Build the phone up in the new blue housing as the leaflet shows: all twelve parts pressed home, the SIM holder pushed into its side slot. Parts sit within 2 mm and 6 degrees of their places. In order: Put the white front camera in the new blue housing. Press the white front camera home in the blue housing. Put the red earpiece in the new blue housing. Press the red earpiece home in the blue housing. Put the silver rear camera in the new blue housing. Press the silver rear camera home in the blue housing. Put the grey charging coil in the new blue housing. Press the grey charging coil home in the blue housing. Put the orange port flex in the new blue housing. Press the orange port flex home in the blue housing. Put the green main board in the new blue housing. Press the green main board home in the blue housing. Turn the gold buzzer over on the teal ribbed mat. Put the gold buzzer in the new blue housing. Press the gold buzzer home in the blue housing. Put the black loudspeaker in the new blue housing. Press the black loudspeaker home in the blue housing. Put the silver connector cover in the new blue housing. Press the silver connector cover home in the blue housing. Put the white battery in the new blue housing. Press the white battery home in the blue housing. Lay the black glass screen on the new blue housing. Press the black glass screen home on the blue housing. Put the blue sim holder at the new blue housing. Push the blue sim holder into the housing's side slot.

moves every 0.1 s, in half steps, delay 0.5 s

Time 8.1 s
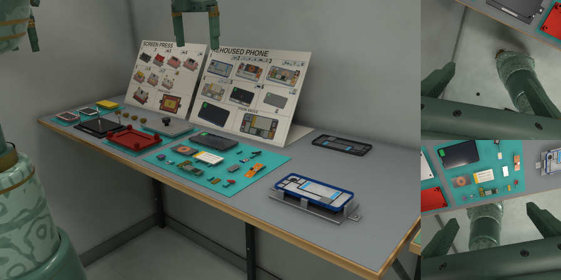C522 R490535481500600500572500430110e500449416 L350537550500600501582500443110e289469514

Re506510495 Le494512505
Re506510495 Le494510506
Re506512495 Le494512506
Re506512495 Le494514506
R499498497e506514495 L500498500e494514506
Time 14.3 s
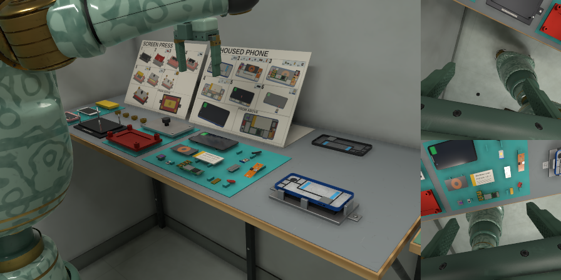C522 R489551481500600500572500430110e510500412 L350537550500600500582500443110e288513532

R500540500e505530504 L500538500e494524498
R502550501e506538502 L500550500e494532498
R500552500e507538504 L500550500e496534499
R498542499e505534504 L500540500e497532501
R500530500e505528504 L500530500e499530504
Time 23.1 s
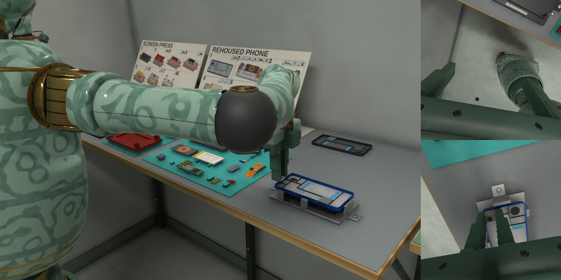C522 R533606440502600499570499572016e508544372 L350566550500600500582500443110e286539533

R498512499
R501512498498500499500
R501510498
hold
R498502499500500500505
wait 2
R500496500
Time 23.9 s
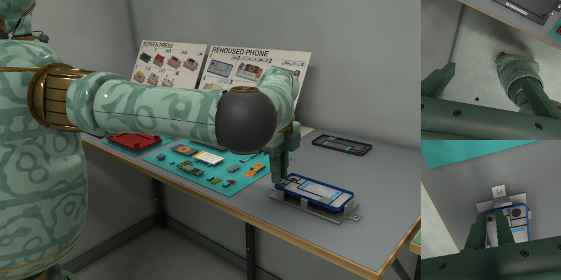C522 R533608440502600499570499572016e509544372 L350566550500600500582500443110e286539533

R501494498
R506494494501500503500
R509496490503502503500
R507498492
R503500497
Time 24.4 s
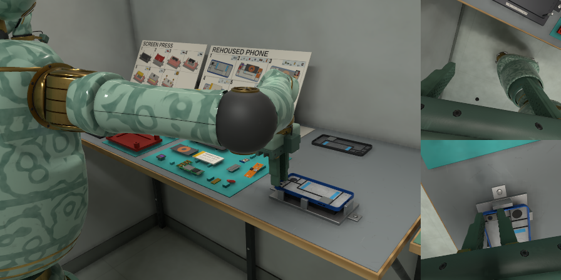C522 R533609439502600498570500572021e509544372 L350566550500600500582500443110e286539533

hold
R500500500500500500479
hold
hold
hold
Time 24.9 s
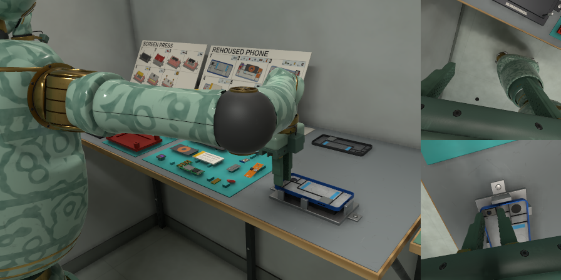C522 R534608438501600500570500571021e508544371 L350566550500600500582500443110e286539533

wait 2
R498502499
R498506499
R500510500
R500512500
R500512500
R500516500
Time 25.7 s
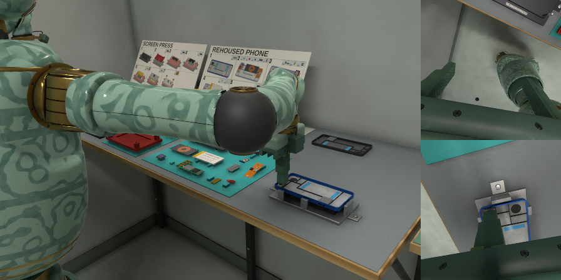C522 R534608438501600500570500571000e508544371 L350566550500600500582500443110e286539533

R500516500499498502500
hold
hold
R498500499
R497486501499498502510
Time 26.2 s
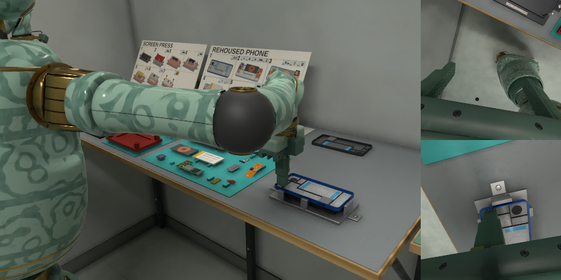C522 R534609438501600500570499571000e508544371 L350566550500600500582500443110e286539533

R487472508498490506506
R474468517499476510503
R458482527497462516500
R448494534495450522504
R444500539494446525500
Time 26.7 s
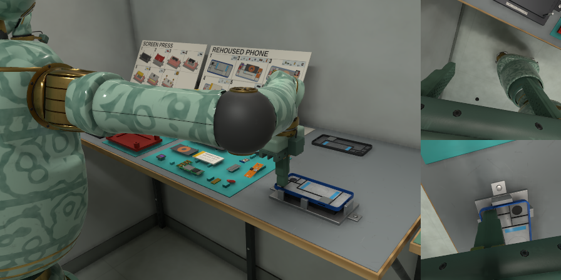C522 R534609438500600500570501572006e508544371 L351566550500600500582500443110e286539533

R442500539494446525505
R443500537494444525500
R446500533493446523506e516508562
R448500532492446525500
R456502528495448524500
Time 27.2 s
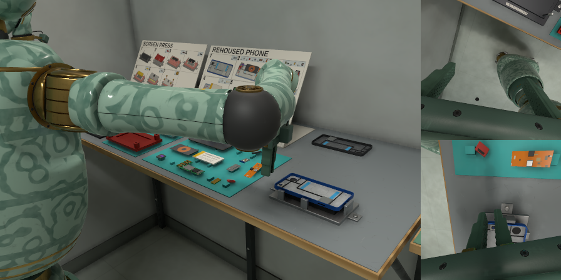C522 R525604445487599495544510589013e511545377 L350566550500600500582500443110e286539533

R461514524496458520500
R469524520498472512500
R480526511498488506500
R490524505
R497514501
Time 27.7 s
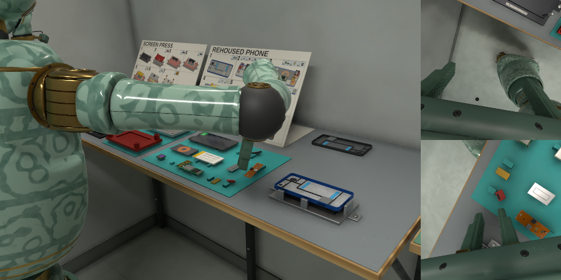C522 R510605455471593477488520597024e516549395 L350566550500600500582500443110e286539533

R500504500
hold
hold
R499504497502498492500
R497510497505496485497
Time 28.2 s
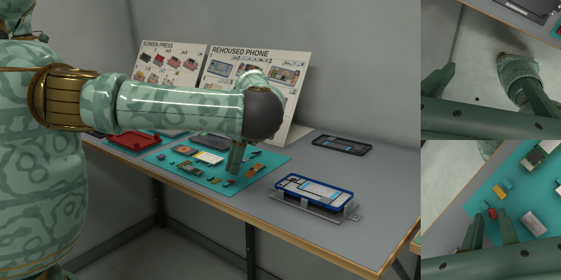C522 R505610458468591472474520594024e516552401 L350566550500600500582500443110e286539533

R493512496508496481500
R494514494508498481500
R495514494
R497512495501500496500
R499508497
hold
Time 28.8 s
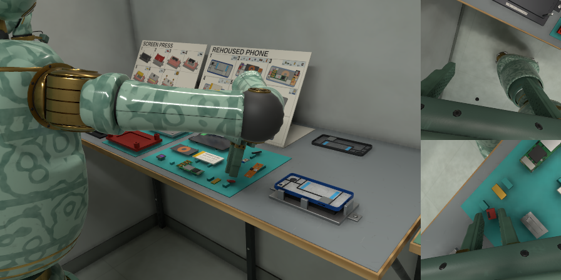C522 R505612457474593473474520594021e516553400 L350566550500600500582500443110e286539533

hold
R500498500500500500497
hold
hold
hold
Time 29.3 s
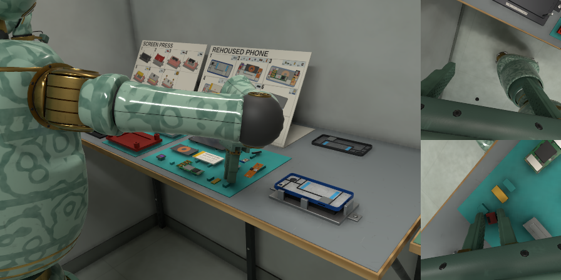C522 R504615456482595476475519595021e516554398 L350566550500600500582500443110e286539533

hold
R498500499500500500494
hold
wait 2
R500482500500500500497
R500462500
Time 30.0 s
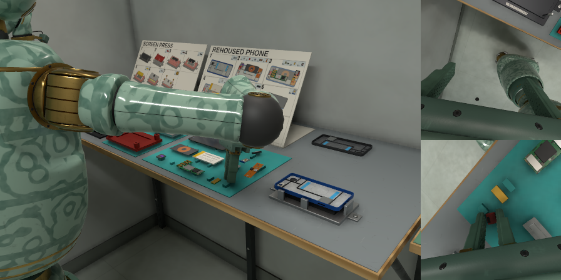C522 R504615456482595476475519595018e516554398 L350566550500600500582500443110e286539533

R507450498500508500500
R513452493500520500500
R517468493500542500500
R519486493499558502500
R521496492499566502500
R526498491500570500500
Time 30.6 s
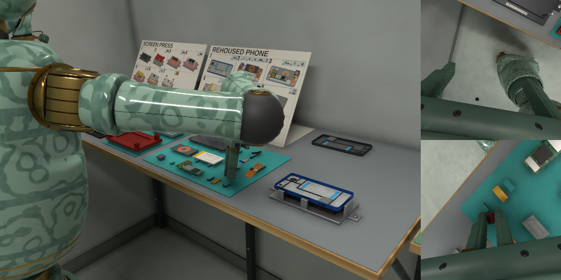C522 R504611457482595476475519595014e516552398 L350566550500600500582500443110e286539533

R528498490500570500500
R528498490500568500500
R528498490500566500500
R528498492500566500500
R530500492500568500500
